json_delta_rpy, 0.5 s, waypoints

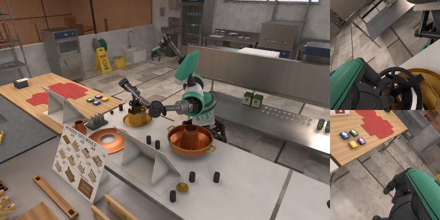R 450 -260 417, 1 0 -100, 97 -25 1, 28, tips 15 17 124, 15 77 125, 7 43 74, -10 40 66, -21 39 60. L 541 150 182, 0 0 -100, 48 88 0, 0, tips 15 -35 126, 16 -55 126, 7 -45 62, -10 -43 56, -22 -42 51. Base. Camera 72 1696 981, 13 -87 -48, -99 -15 0

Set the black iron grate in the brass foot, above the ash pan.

{"right": {"position": {"x": -1.0, "y": -0.1, "z": 0.4}, "rotation": {"roll": 0.0, "pitch": -0.1, "yaw": 0.0}, "grip": 0.30, "thumb": {"thumb_x": 0.1, "thumb_y": 0.3, "thumb_z": 0.0}, "index": {"index_x": 0.0, "index_y": -0.5, "index_z": 0.0}, "middle": {"middle_x": 0.0, "middle_y": 0.0, "middle_z": 0.1}, "ring": {"ring_x": 0.0, "ring_y": 0.1, "ring_z": -0.2}, "little": {"little_x": 0.3, "little_y": 0.1, "little_z": -0.8}}, "left": {"position": {"x": 0.0, "y": 2.2, "z": -40.5}, "rotation": {"roll": 0.0, "pitch": -0.1, "yaw": -0.3}, "thumb": {"thumb_x": 4.4, "thumb_y": -39.6, "thumb_z": -20.6}, "index": {"index_x": 8.6, "index_y": 38.6, "index_z": -22.5}, "middle": {"middle_x": 0.0, "middle_y": 0.7, "middle_z": 0.8}, "ring": {"ring_x": -0.1, "ring_y": -0.3, "ring_z": -0.1}, "little": {"little_x": 0.4, "little_y": 0.0, "little_z": -0.1}}, "base": {"forward": -0.1, "left": 0.0, "turn_left": 0.0}}
